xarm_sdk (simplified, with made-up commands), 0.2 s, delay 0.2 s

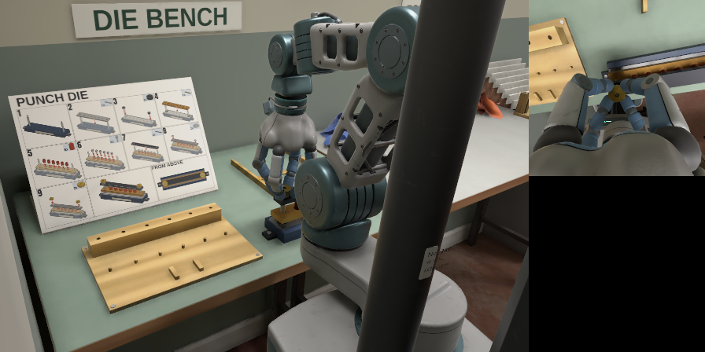R 391 53 107, 0 0 -100, -72 -69 -1, 23, tips 0 -21 157, 21 0 157, 0 21 157, -21 0 158. Base. Camera -296 411 514, 81 -37 -44, -40 -92 4
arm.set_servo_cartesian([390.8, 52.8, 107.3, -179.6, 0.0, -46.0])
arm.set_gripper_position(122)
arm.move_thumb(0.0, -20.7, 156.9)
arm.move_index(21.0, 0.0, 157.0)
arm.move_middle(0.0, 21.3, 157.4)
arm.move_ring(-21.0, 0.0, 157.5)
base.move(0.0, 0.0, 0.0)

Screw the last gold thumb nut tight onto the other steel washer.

arm.set_servo_cartesian([390.9, 52.2, 107.6, -179.7, 0.1, -32.2])
arm.set_gripper_position(163)
arm.move_thumb(0.0, -25.1, 157.2)
arm.move_index(25.6, 0.0, 157.2)
arm.move_middle(0.0, 26.0, 157.6)
arm.move_ring(-25.5, 0.0, 157.8)
